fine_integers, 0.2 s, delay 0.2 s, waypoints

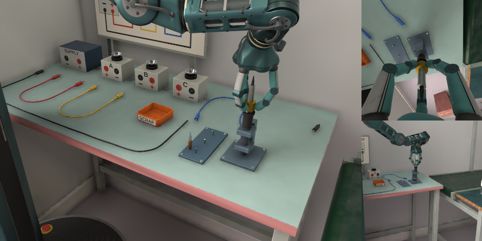R 578 -131 961, 1 1 -100, 11 -99 0, 22, tips 0 -19 152, 17 10 153, -16 10 152. Camera 329 -806 1320, 11 86 -51, 99 -12 2
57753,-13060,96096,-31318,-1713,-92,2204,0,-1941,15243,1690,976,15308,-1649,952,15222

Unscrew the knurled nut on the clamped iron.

57814,-13070,96248,-31286,2301,-79,2751,0,-2187,15261,1868,1121,15324,-1940,1105,15236
